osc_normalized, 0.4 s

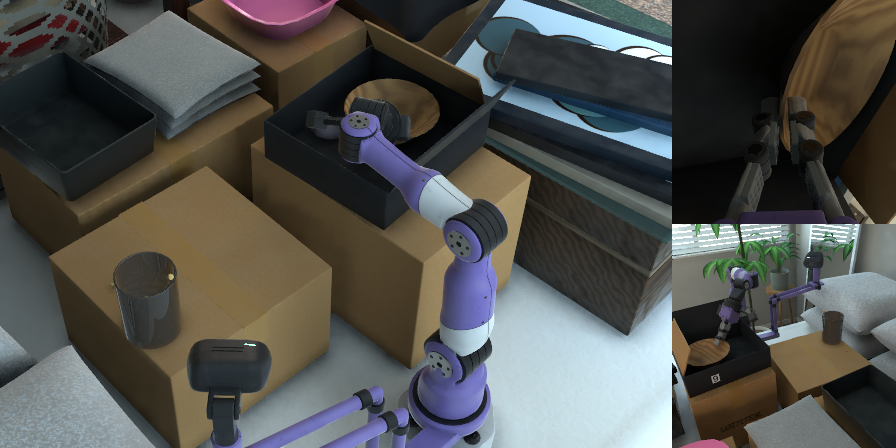R 295 -152 310, 33 -57 -76, 52 -56 65, 5. Camera -522 766 1383, 49 -49 -72, -69 -73 3

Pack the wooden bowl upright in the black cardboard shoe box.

[0.019, -0.002, -0.077, 0.001, 0.004, -0.027, 0.99]
